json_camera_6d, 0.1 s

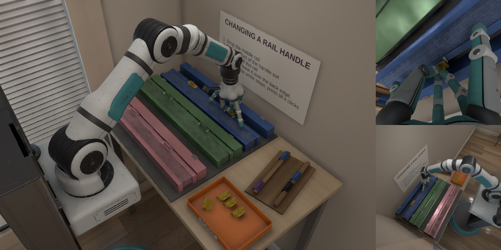R 180 -68 1407, 10 69 72, 80 -48 35, 0, tips 0 -8 147, 96 -31 142, 6 6 147, -4 5 149, -100 -33 140. Base. Camera 942, -3 -73 -68
{"arm": {"position": [0.180, -0.068, 1.407], "rotation": [-0.589, -0.542, 0.600, 0.802, -0.483, 0.351], "gripper": 0.000, "thumb": [0.000, -0.008, 0.147], "index": [0.096, -0.031, 0.142], "middle": [0.006, 0.006, 0.147], "ring": [-0.004, 0.005, 0.149], "little": [-0.100, -0.033, 0.140]}, "base": [0.000, 0.000, 0.000]}

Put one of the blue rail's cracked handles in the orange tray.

{"arm": {"position": [0.182, -0.076, 1.401], "rotation": [-0.589, -0.542, 0.600, 0.802, -0.483, 0.351], "gripper": 0.040, "thumb": [0.001, 0.026, 0.117], "index": [0.096, -0.031, 0.142], "middle": [-0.014, -0.020, 0.120], "ring": [0.018, -0.029, 0.115], "little": [-0.100, -0.032, 0.141]}, "base": [0.000, 0.000, 0.000]}
